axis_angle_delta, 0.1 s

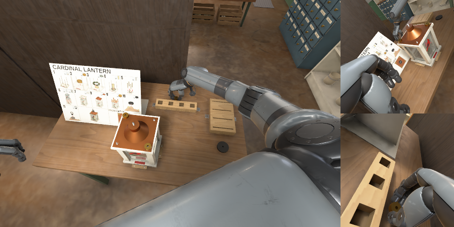R 632 -282 867, 0 0 -100, 67 75 0, 17, tips 17 28 123, 25 60 124, 6 62 125, -13 40 60. L 385 329 1168, -1 1 -100, -50 87 1, 45, tips 17 -16 123, 26 -77 125, 6 -77 125, -13 -40 66. Base. Head -23 57. Camera 114 -27 1594, 50 -21 -84, -39 -92 0

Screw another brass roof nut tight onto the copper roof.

right position: -0.1 0.0 0.1; gripper: 0.2; thumb: 0.1 0.9 -0.2; index: 0.0 -0.3 -0.1; middle: 0.0 -0.6 -0.2; ring: 0.0 0.1 -0.3
left thumb: 0.0 0.0 0.0; index: 0.1 0.0 0.0; middle: 0.0 0.0 0.0; ring: 0.0 0.0 0.0
base: 0.0 0.0 0.0
